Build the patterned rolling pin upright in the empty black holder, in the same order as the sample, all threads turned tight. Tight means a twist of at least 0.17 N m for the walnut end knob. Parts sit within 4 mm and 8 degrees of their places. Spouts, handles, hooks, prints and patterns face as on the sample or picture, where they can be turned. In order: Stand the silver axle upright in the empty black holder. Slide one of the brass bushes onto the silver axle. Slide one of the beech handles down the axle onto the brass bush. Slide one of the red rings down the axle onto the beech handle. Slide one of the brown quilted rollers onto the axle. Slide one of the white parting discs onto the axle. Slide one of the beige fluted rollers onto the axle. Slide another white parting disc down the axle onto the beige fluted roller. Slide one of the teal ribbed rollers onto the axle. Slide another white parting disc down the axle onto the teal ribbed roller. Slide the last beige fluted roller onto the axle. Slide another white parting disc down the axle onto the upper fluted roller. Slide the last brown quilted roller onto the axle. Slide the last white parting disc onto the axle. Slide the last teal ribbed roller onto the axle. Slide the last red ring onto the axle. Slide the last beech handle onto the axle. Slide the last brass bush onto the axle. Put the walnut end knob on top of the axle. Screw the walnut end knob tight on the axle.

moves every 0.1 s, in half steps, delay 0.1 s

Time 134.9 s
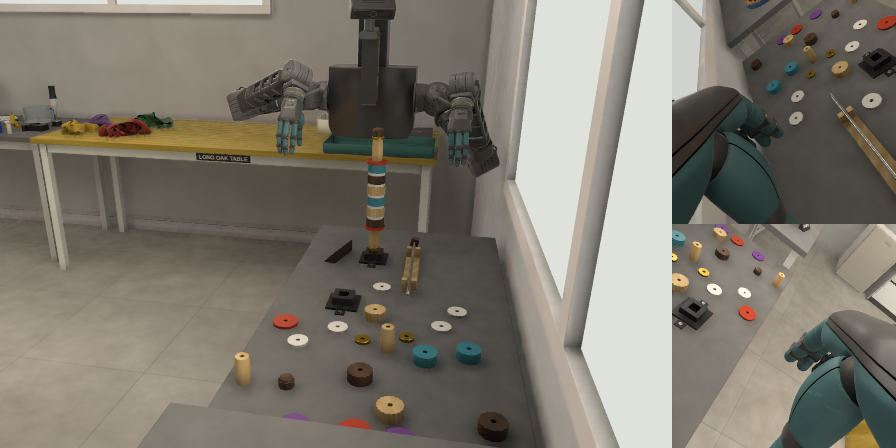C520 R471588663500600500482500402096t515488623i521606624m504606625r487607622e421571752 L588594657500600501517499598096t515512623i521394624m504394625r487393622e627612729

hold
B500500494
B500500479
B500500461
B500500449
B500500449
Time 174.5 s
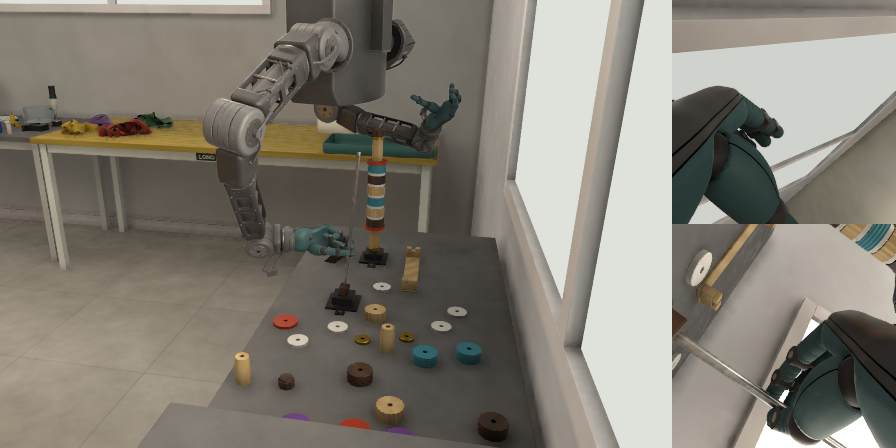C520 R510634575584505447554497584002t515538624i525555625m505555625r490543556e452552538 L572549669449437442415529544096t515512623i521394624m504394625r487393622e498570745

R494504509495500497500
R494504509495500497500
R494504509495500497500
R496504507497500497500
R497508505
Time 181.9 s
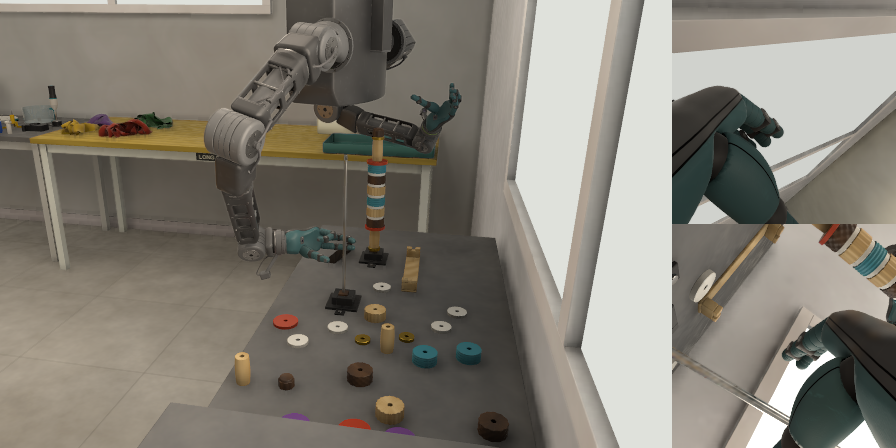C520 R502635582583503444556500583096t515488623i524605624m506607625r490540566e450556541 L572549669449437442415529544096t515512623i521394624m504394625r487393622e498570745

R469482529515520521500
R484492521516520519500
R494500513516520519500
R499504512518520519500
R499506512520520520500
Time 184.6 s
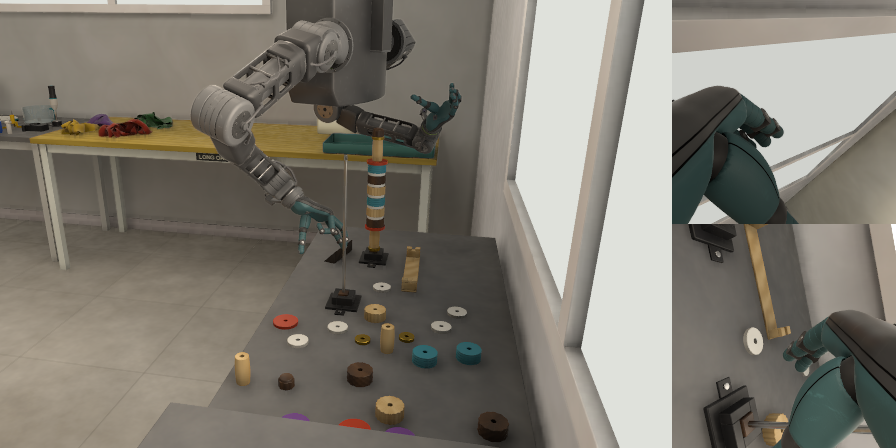C520 R494640594519584449593500536094t515488623i521606624m505589624r490540566e446546538 L572549669449437442415529544096t515512623i521394624m504394625r487393622e498570745

Rm501467455
Ri498503499m501489470
Rm501499488
Rm500499496
hold
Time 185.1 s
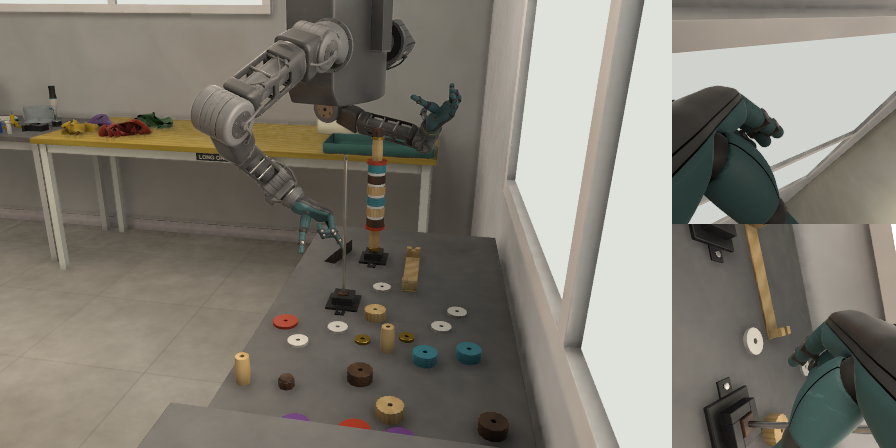C520 R494640594519584449593500536072t515488623i515605624m506544576r490540566e446546538 L572549669449437442415529544096t515512623i521394624m504394625r487393622e498570745

hold
hold
B500500495
B500500486
B500500474
B500500463
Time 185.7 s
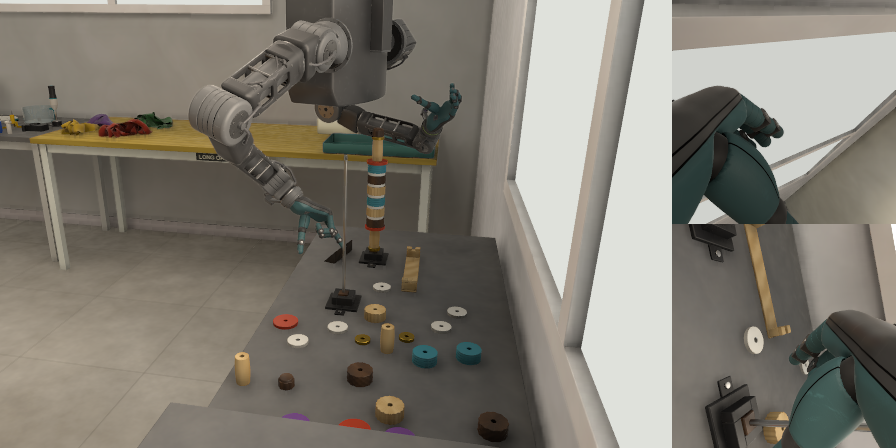C520 R492640595518584448594500533071t515488623i515606624m506543574r490540566e441546540 L572549668447437443416529546096t515512623i521394624m504394625r487393622e501570745

B500500452
B500500443
B500500435
B500500429
B500500425
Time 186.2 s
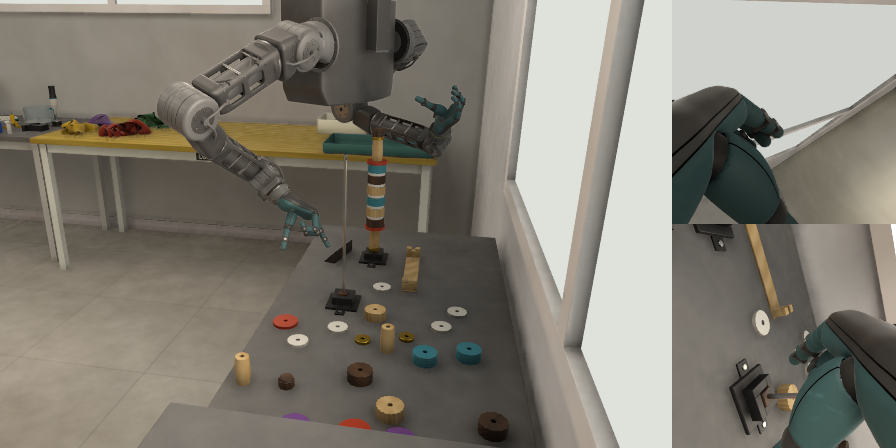C520 R480640599507584446599500513071t515488623i515606624m506543574r490540566e417546558 L573549654437437455427529562096t515512623i521394624m504394625r487393622e520570745

B500501422
B500501422
B500500423
B500500427
B500500432
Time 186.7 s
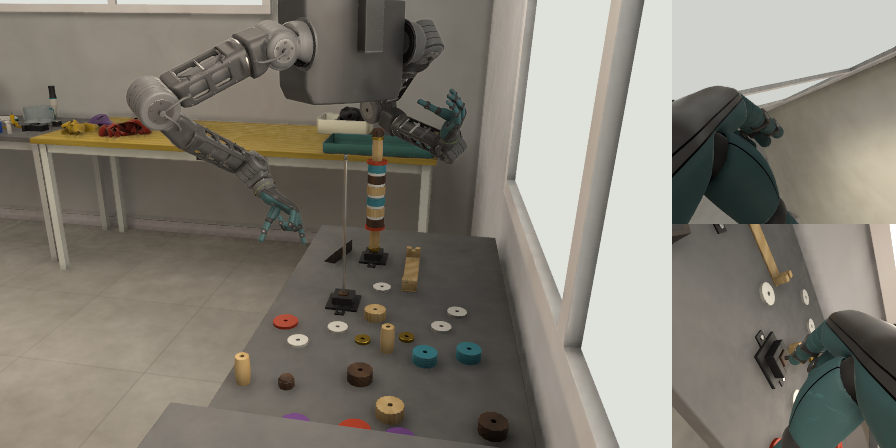C520 R464640610491584446599500484071t515488623i515606624m506543574r490540566e392546588 L568549636427437476448529581096t515512623i521394624m504394625r487393622e544570738

B500500438
B500500446
B500500456
B500500467
B500500478
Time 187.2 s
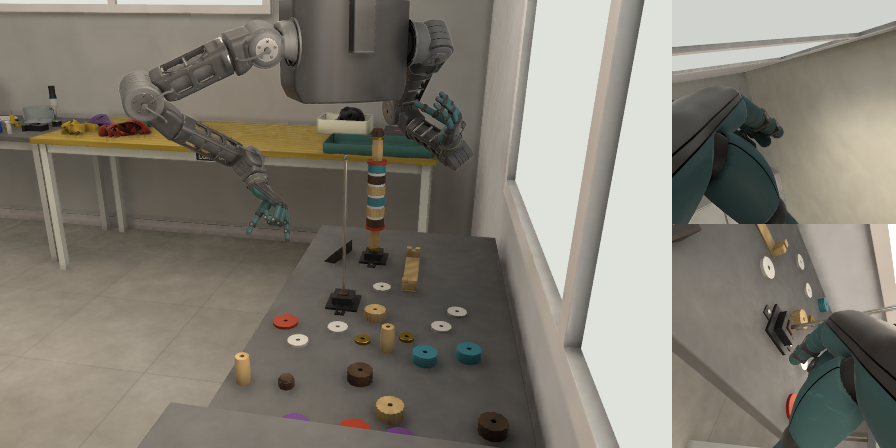C520 R454640621480584449594500465071t515488623i515606624m506543574r490540566e380546612 L562549625423437491466529589096t515512623i521394624m504394625r487393622e558570730

B500500490
hold
hold
R513504483505506497500t500515502i499491502 B500500500
R527508460512512495500t500517500i499489502
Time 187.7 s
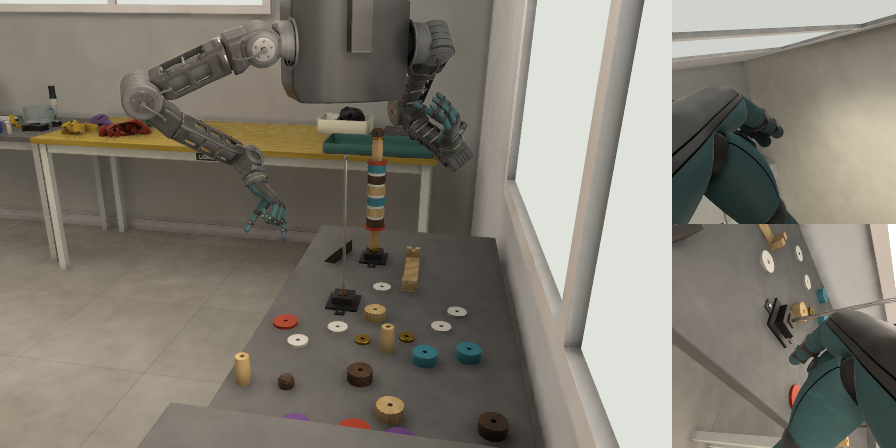C520 R454640622479584450592500462071t515488623i515605624m506543574r490540566e380546614 L561549623423437493468529590096t515512623i521394624m504394625r487393622e559570729

R544512435517518492500t500515498i500487501
R554514421520522489500t500510492i500489495
R560514417522524487500t501511484i500490490
R558514414522524487500t501510486i501488483
R554514413521526485500t500504491i501491486
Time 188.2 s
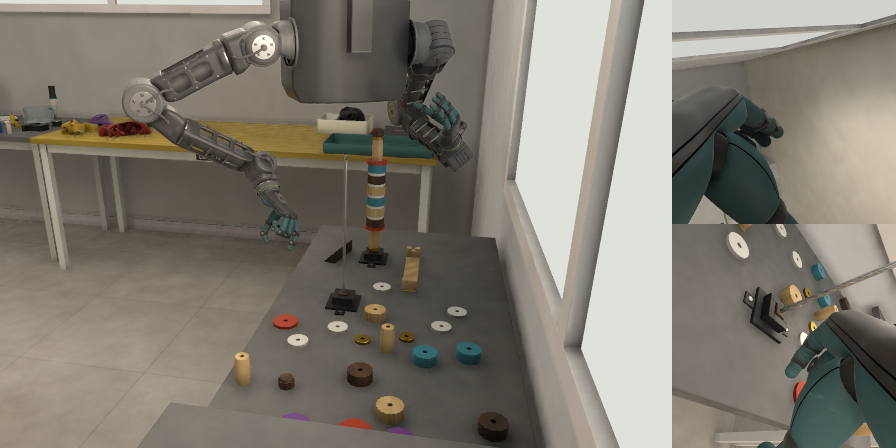C520 R466644604479593469583500445036t516512613i515584619m506543574r490540566e383550608 L561549623423437493468529590096t515512623i521394624m504394625r487393622e559570729

R552512413519526484500t500503496i501497493
R551512410519524482500t500501500i500501500e523520467
R549514408522522481500t501507498i501495498m500500498r500500498e524516463
R548512405520520478500t500502500i500497499m500500499r500500499e525514467
R546512405520520478500t500507498i501492497m500500498r500500498e527516470
